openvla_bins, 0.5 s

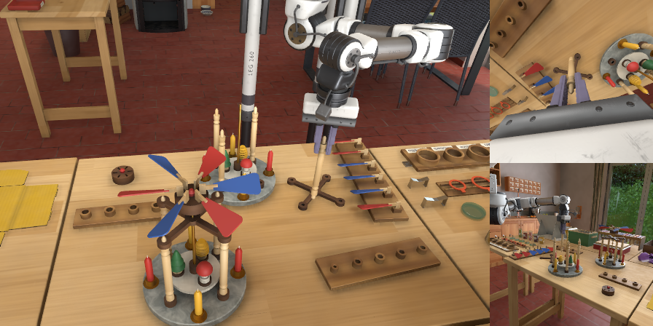R 176 -35 913, -4 81 59, -99 -12 10, 15. Base. Camera 703, 5 -80 -59

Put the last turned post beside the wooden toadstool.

48 99 162 128 128 128 22 128 128 128
